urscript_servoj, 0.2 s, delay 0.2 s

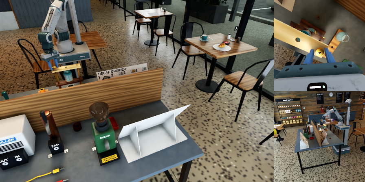R joints -17 33 -40 100 24 56 115, 558 -109 314, 0 0 -100, 53 -84 1, 38. Torso joints 607. Base. Camera 1904 9 949, -75 31 -58, 38 92 -1
servoj([-0.3005, 0.5688, -0.6997, 1.7459, 0.4271, 0.9805, 2.0143])
rq_move(166)
set_torso([0.607])
set_base([0.000, 0.000, 0.0000])

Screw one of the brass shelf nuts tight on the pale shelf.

servoj([-0.1507, 0.5152, -0.4867, 1.7483, 0.2892, 0.9429, 1.2440])
set_base([0.000, 0.000, 0.0004])
